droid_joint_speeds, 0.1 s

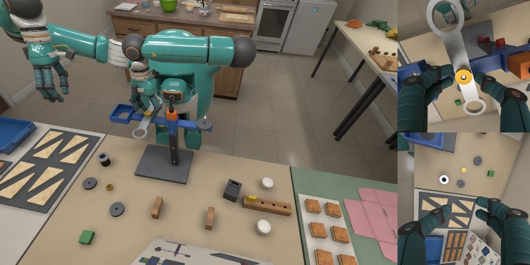R joints 113 101 -66 115 116 -104 44, 340 -345 429, 22 0 -98, 98 1 22, 38, tips 0 -28 145, 12 27 147, -12 27 147. L joints 122 26 -73 94 115 -90 -28, 312 -99 324, 0 0 -100, 55 84 0, 32, tips 0 25 145, 12 -24 147, -12 -24 146. Torso joints 486. Base. Camera 870 26 805, -68 8 -73, 7 100 4

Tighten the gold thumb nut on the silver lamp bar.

[0.03, 0.01, 0.02, 0.00, 0.01, -0.02, 0.01, 0.69, 0.000, 0.000, 0.000, 0.000, 0.000, 0.000, 0.000, 0.000, 0.000, 0.28, 0.10, -0.32, 0.04, 0.26, 0.30, 2.05, 0.74, 0.000, 0.000, 0.000, 0.000, 0.000, 0.000, 0.000, 0.000, 0.000, -0.005, 0.000, 0.000, 0.00]
